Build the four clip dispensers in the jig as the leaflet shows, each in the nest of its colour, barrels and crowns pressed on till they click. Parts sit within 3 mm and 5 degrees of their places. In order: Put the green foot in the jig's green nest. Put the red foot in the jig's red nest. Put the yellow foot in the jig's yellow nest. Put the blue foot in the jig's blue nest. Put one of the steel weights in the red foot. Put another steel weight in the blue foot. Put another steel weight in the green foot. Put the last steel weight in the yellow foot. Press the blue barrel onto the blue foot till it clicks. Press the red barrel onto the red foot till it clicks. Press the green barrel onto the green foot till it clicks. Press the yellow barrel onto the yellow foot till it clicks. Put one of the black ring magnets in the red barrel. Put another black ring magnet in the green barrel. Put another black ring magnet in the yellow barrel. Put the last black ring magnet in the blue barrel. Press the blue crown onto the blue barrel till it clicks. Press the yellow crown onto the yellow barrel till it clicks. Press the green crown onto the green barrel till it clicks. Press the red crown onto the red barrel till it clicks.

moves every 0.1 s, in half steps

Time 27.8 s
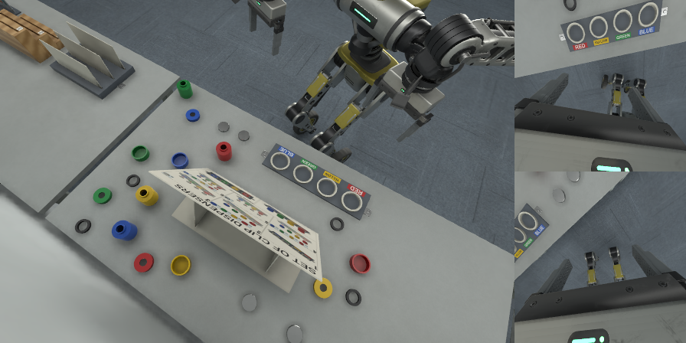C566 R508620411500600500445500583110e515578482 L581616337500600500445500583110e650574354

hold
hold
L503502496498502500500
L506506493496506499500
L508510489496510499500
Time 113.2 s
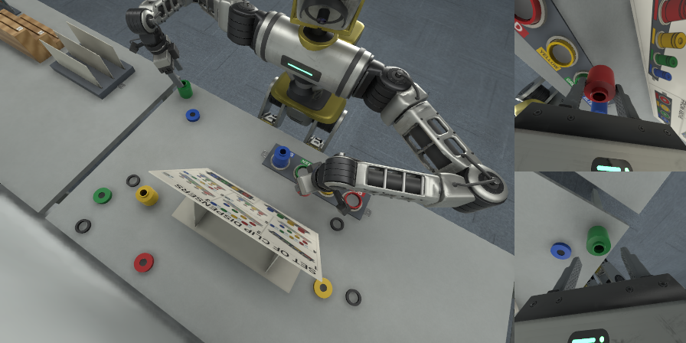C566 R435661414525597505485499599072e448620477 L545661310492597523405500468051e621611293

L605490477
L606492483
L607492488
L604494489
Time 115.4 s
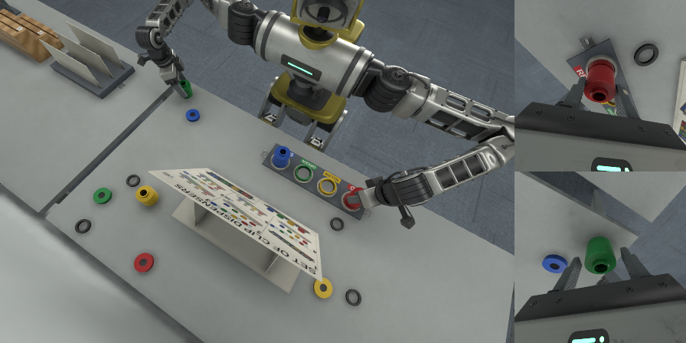C566 R435674414524597504484500599072e449617478 L583668305492597523405500467051e652611323

L500528502
L502524502500500500500
hold
hold
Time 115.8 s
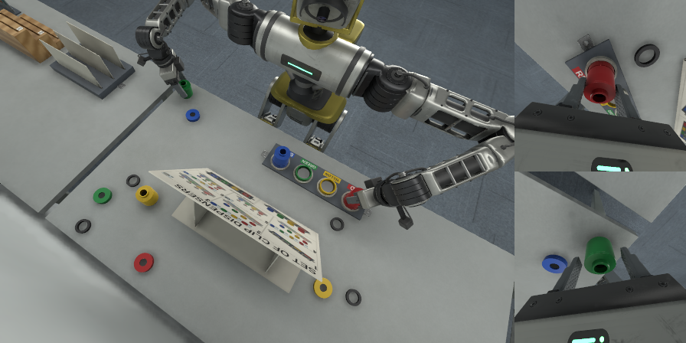C566 R435674414524597504484500599072e449617478 L583670305492597523405499468050e652611323

hold
hold
R501498496
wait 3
L502510502
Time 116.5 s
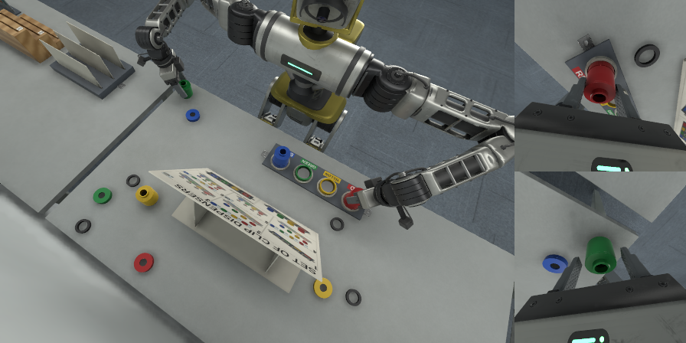C566 R435674413524597504484500599072e449617478 L583670305491597523405499468050e652611323

R500498498500500500460 L502500502500500498514
R500498500500500500460
R500498500500500500460 L500498502500500500500
R500500500500500500490
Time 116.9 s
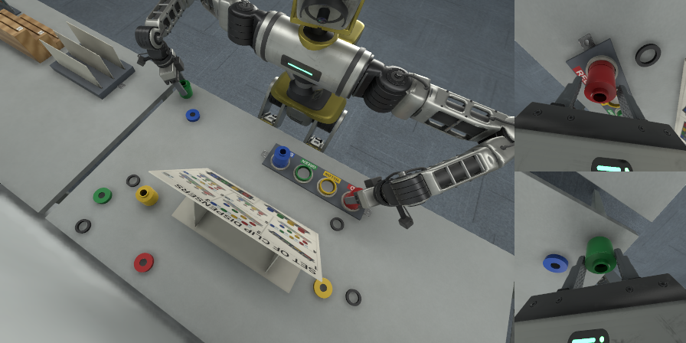C566 R435674413524597504484500599051e449617478 L583669305492597523405500468064e652611323

R502496498500502500490 L500496500
R506476493500504500490 L500480500
R512452480500506500500 L502458500
R528442457500512500500 L512440501
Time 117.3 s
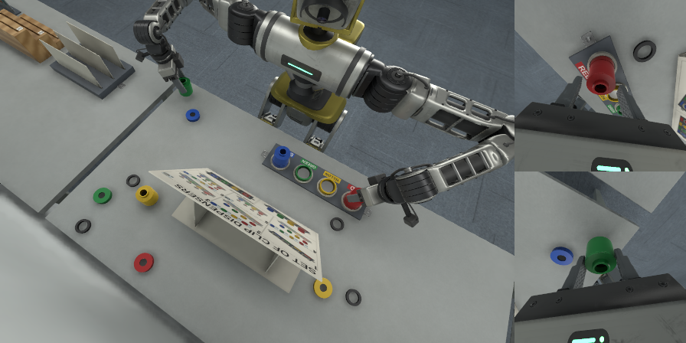C566 R437667410524597503488500599051e448617477 L584663305492597523405500468064e653611324

R542440435500520500500 L524436503
R551442423500524500500 L534450505
R556448418498524498500 L538468506
R559454416498522498500 L528482504
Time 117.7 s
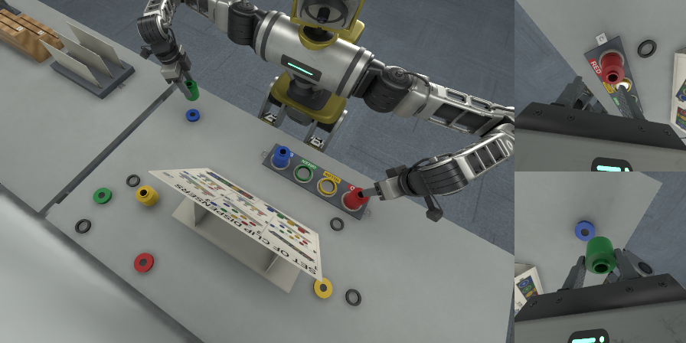C566 R448655393524597499505500600051e437614467 L591653306492597523405499468064e656610330

R559458414498520498500 L516492503
R561464415498518498500
R567470416498518498500
R574476420498514500500e458460391
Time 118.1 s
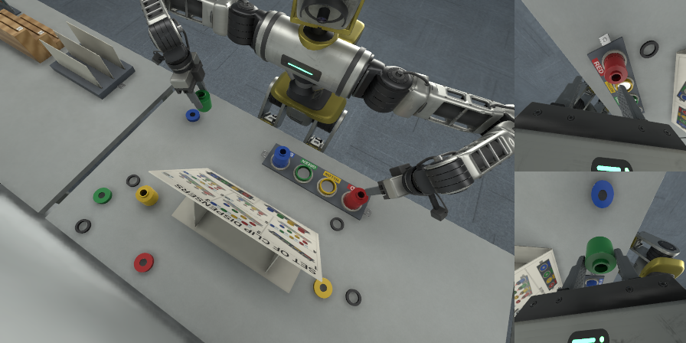C566 R462647375524597495518500598051e424608447 L592653306492597523405500468064e656611332

R579482425500510500500
R582486430500508500500
R588490433
R591492437
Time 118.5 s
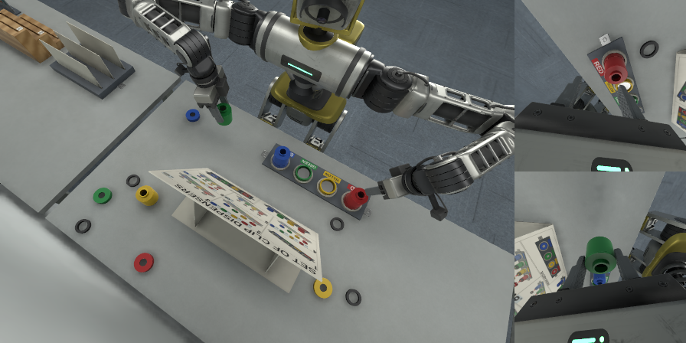C566 R481644361523597495522500597051e419599420 L592653306492597523405500468064e656611332

R594494442498498498500
R596496445498494498500e530466376
R597496445498492498500e544464378
R597492445498490498500
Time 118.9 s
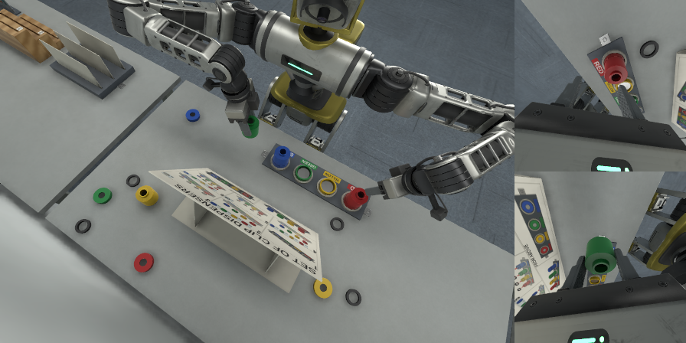C566 R499643351524597496519500598051e425591392 L592653306492597523405500468064e656610332

R597490445498488498500
R596494445498486498500
R596502445496482497500
R595518448498480500500e579500417
